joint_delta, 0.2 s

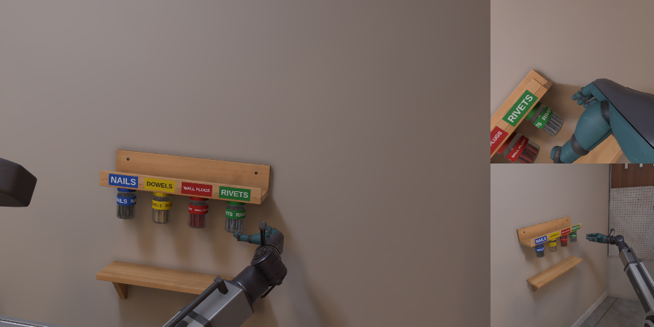R joints 37 121 90 67 -57 38, 654 -213 1107, 64 77 0, 77 -64 0, 89, tips 15 -5 122, 21 99 120, 4 100 123, -13 100 120, -28 98 100. Torso joints 302. Base. Camera -980 -524 1588, 96 20 -17, 22 -97 7

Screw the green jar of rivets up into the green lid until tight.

done
